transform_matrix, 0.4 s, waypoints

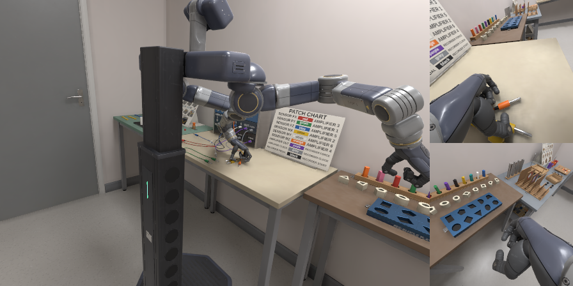R 243 -638 248, 30 32 -90, 42 -89 -18, 10, tips 17 29 106, 18 65 108, 6 43 74, -10 40 66, -21 39 59. L 403 57 11, -30 -28 -91, -55 83 -7, 28, tips 16 -17 107, 16 -76 108, 6 -44 74, -10 -40 66, -21 -39 60. Base. Camera -504 -718 496, 64 70 -30, 75 -66 6
right matrix: 0.858 0.417 0.300 0.243 0.323 -0.892 0.317 -0.638 0.400 -0.176 -0.900 0.248; gripper: 0.010; thumb: 0.017 0.029 0.106; index: 0.018 0.065 0.108; middle: 0.006 0.043 0.074; ring: -0.010 0.040 0.066; little: -0.021 0.039 0.059
left matrix: -0.779 -0.552 -0.295 0.403 -0.484 0.830 -0.275 0.057 0.397 -0.072 -0.915 0.011; gripper: 0.028; thumb: 0.016 -0.017 0.107; index: 0.016 -0.076 0.108; middle: 0.006 -0.044 0.074; ring: -0.010 -0.040 0.066; little: -0.021 -0.039 0.060
base: 0.000 0.000 0.000

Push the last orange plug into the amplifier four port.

right matrix: 0.858 0.417 0.300 0.243 0.322 -0.892 0.318 -0.638 0.400 -0.176 -0.900 0.248; middle: 0.006 0.043 0.075; ring: -0.010 0.041 0.065; little: -0.022 0.039 0.059
left matrix: -0.765 -0.551 -0.334 0.403 -0.504 0.835 -0.223 0.057 0.402 -0.002 -0.916 -0.001; gripper: 0.019; thumb: 0.016 -0.022 0.107; index: 0.017 -0.069 0.108; middle: 0.005 -0.044 0.074; ring: -0.011 -0.040 0.066
